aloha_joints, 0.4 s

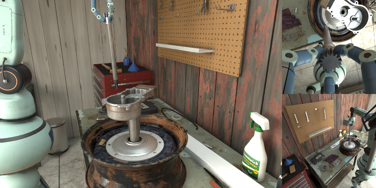R joints 21 -2 77 -4 94 124, 375 -156 653, 8 -13 -99, -83 -56 0, 19, tips 0 -18 145, 18 9 145, -12 8 144. Torso joints 318. Base. Camera 53 -1032 610, 45 84 -30, 88 -48 -3
[0.364, -0.038, 1.347, -0.065, 1.636, 2.173, 0.13, 0.000, -0.018, 0.145, 0.018, 0.009, 0.145, -0.012, 0.008, 0.144, 0.318, 0.000, 0.000, 0.000]

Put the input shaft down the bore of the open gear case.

[0.565, 0.090, 1.122, -0.049, 1.696, 2.087, 0.03, 0.001, -0.009, 0.140, 0.008, -0.002, 0.138, -0.012, 0.008, 0.144, 0.318, 0.000, 0.000, 0.000]
